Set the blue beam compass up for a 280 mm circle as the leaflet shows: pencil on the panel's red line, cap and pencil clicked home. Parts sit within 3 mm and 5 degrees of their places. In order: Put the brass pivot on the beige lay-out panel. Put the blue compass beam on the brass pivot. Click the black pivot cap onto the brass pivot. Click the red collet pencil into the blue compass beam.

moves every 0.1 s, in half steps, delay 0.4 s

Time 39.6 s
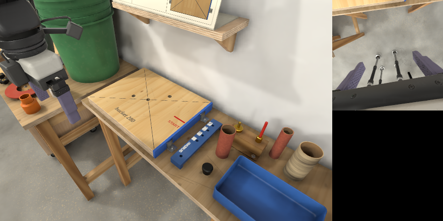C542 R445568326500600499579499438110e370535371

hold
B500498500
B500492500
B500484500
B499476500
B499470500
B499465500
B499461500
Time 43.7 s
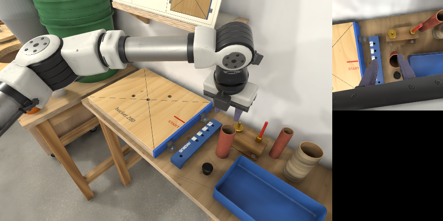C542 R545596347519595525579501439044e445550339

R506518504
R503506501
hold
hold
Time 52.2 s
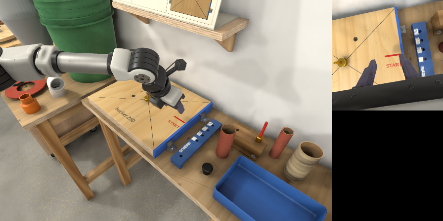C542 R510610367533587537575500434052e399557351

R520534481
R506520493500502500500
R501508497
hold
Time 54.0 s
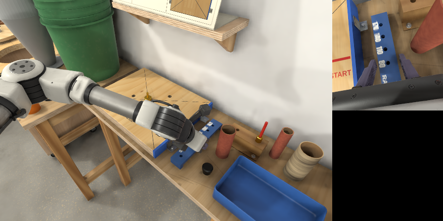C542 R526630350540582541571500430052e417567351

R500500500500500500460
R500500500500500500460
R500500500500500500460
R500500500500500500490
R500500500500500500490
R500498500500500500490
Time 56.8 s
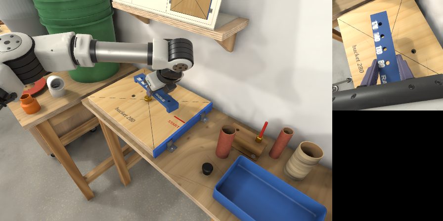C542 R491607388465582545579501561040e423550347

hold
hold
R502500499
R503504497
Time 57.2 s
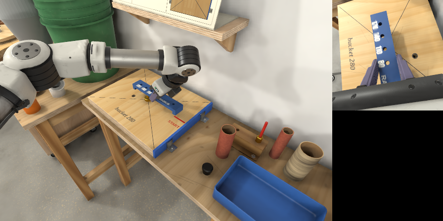C542 R492613390459582540570500571040e428554347

R503508497499498498500
R504510498
R502510499
R500512500
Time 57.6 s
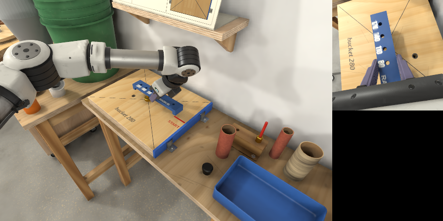C542 R492613390459582541570500571040e428554347

R500512500
R500512500
R500512500
R500512500
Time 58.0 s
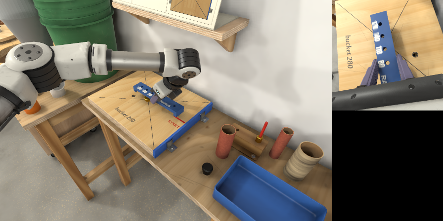C542 R492615390459582540570500572040e429555347

R500512500
R500512500
R500512500
R500510500
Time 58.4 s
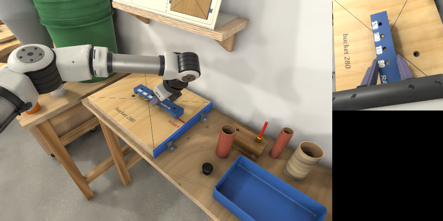C542 R492618390459582540570500572040e429556347

R500508500
hold
R499502498
hold
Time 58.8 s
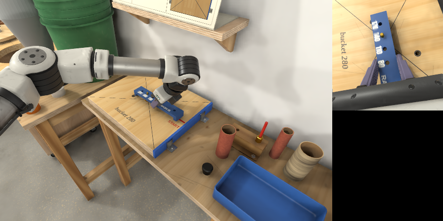C542 R492621390459582540570500572040e429557347

R500502500
R500502500500500500510
hold
hold
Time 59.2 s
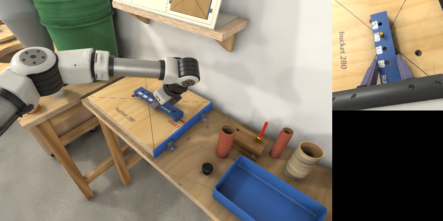C542 R492621390459582540570500571040e429558347

hold
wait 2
R500494500
R500480500
R503468497497502499500
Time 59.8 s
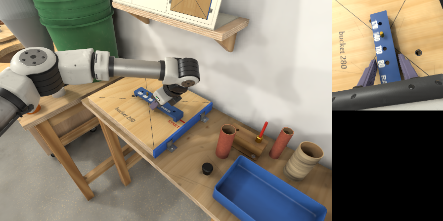C542 R492622390459582540570500571050e429558347

R509464485497504497500
R519466468492512492503
R534468445487520488500
R548474422481530486505
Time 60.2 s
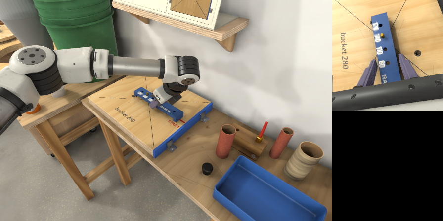C542 R492619390459582540570500571050e429557347

R559488402479540487500
R565502389478546488500
R568512381473546487500
R567518379471544488500
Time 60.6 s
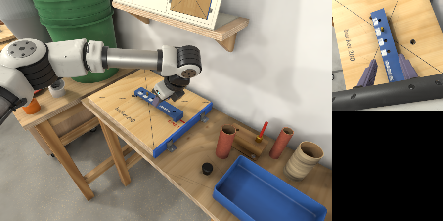C542 R497612381469587538577500564053e427553347

R567520379475546493500e531530496
R566518382483548496500e544528491
R562518388490550497500
R555516402495546498500
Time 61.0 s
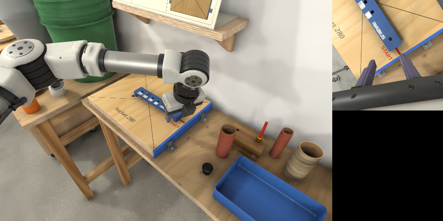C542 R511613359488595530593500537055e427553347

R545516421497538499500
R533518443498528501500
R519520468498516501500
R509518485500506500500
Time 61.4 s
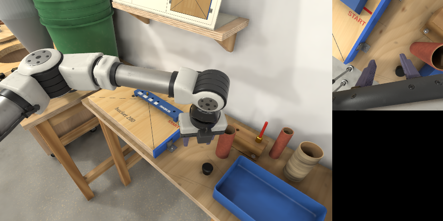C542 R524616335499598522600500503055e435558345

R503510497500502500500
hold
hold
hold
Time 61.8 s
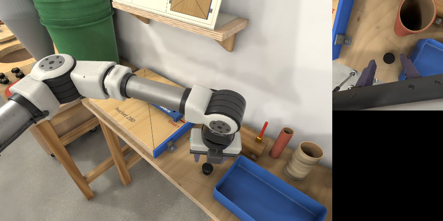C542 R530620325502598520599500486055e443560342

hold
R499510498499500498492
R498522496
R498534496
R499538498
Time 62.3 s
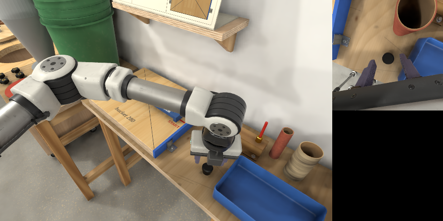C542 R530621325503598521599500486055e443561342

R500534500
R500526500
R500514500
R500506500
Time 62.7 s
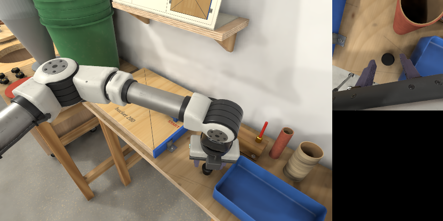C542 R530626324503598520599500486053e443562342

hold
hold
R500500500500500500460
R500500500500500500460
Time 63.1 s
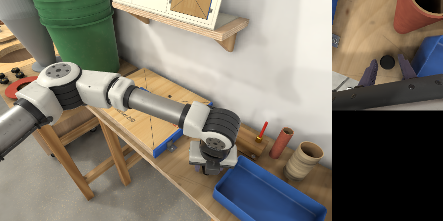C542 R530630324503598520599500486047e443565343

R500500500500500500460
R500498500500500500460
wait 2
R500492500
R498478501
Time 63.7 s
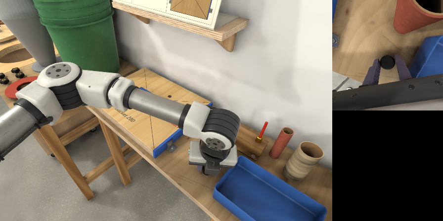C542 R530631324503598520599500486031e443565343

R491464510
R482452525
R468448548
R452450574
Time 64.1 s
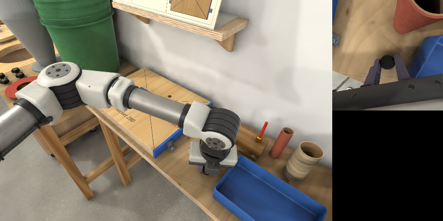C542 R530630324503598520599500486030e443565343

R438458590e426484524
R431466602e417490523
R430472604e417492519
R429476607e419490514
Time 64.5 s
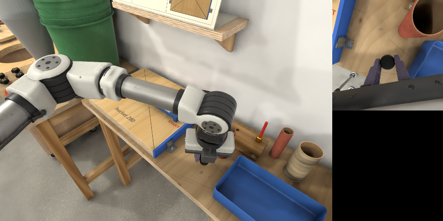C542 R526621329504598520599499486030e438560344

R429478607501498502500e428496510
R432480608e431498507
R435482609
R435486611
